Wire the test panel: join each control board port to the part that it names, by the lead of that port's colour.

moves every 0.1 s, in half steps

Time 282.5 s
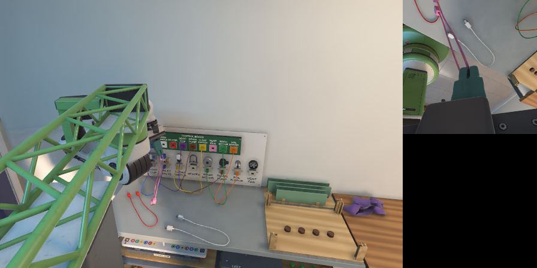C524 R455640501525596490579486559002e366617484

R611498464506534500500e582472594
R612498469506532500500e592470592
R612498471504528501500e606468589
R614500476506524505500e620460586
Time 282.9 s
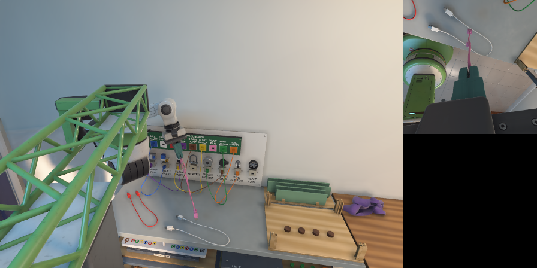C524 R479640495521597489591485539002e386610504

R615500477507520507500
R614500478510516507500
R614498481510516507500
R616498485510516507500
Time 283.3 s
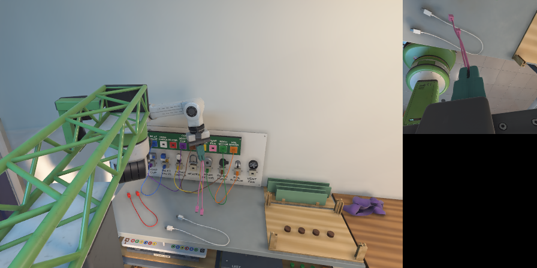C524 R503640490513599493596489526002e415601517

R617500490509516508500
R615500498507516507500e635468509
R613502511509512505500
R610502527506500500500
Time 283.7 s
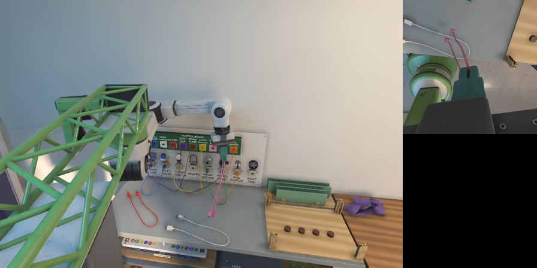C524 R528640491508600498598493517002e444595520

R604502538503488497500
R595504545500480497500
R588504547498478496500e565496487
R581506546500480494500
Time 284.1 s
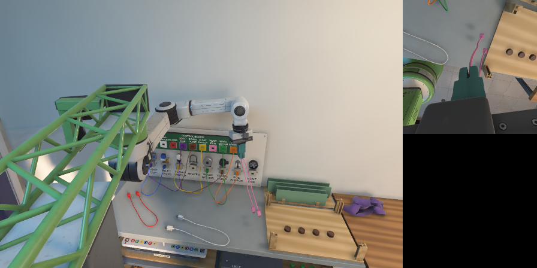C524 R548641500509600499595491530002e461595518

R575510543500480494500
R568518539500478494500
R558528535501478496500
R535542522501478496500
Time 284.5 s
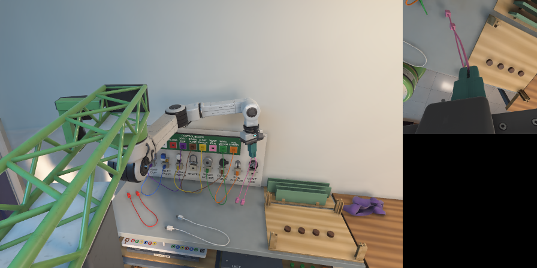C524 R562646507512599500589489543002e472597515

R513552507498480496500
R490554493499486499500
R478550485
R468546478500498503500
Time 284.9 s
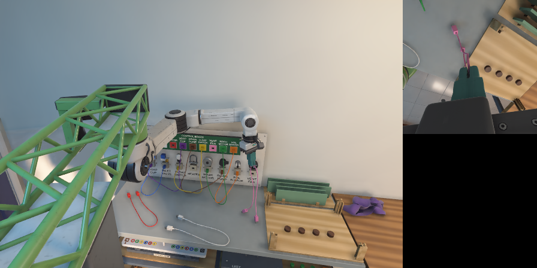C524 R560657505513599501585488551002e471604516

R463544476502500504500
R461544471502500504500
R458544471500500506500
R455544469500500506500
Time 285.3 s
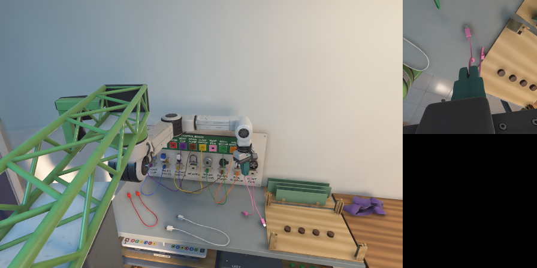C524 R551666499510600502586491551002e466609517

R454544467500500506500
R451548465500500506500
R449548463500500506500e473522505
R448550462500500506500e477516503
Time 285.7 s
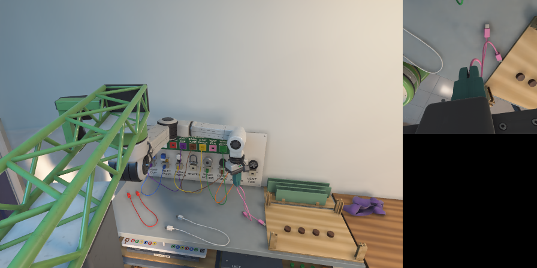C524 R541677492506600503586493551002e460614519

R448552462500500506500
R445556462500500506500
R444558461500500506500
R442560459502500507500
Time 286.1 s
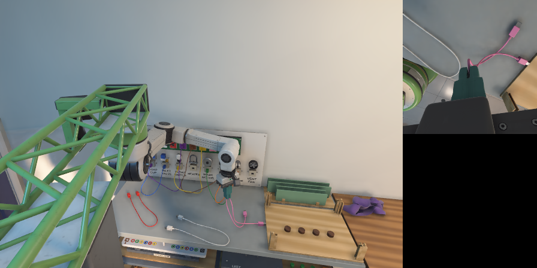C524 R529689484502600503586496551002e455620519

R442562456502502507500e482530499
R441566458502502507500e484532496
R442566459500500506500e483536495
R445564459500500506500e488538492
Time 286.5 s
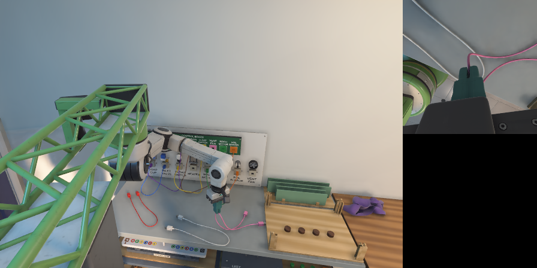C524 R518701476498600504587500550002e451627518

R448562462500500506500e488536492
R451560465500500506500e488536492
R454558467500500506500e493536490
R460558470500500506500e494536489
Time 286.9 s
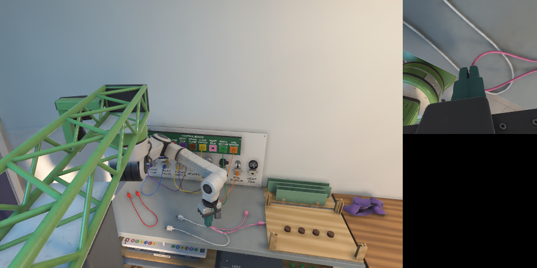C524 R506716467494600504587503550002e449635516

R462556473500500506500e495536487
R465550476500500506500e497532489
R470544480
R478530485500500503500
